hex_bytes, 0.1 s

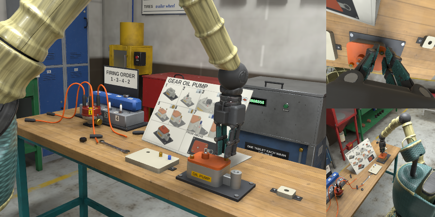R 207 340 911, -1 100 0, 71 1 -71, 19. Camera 447, 1 23 97, 100 -3 0

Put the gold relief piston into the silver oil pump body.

7FB7727877F480265EAD3
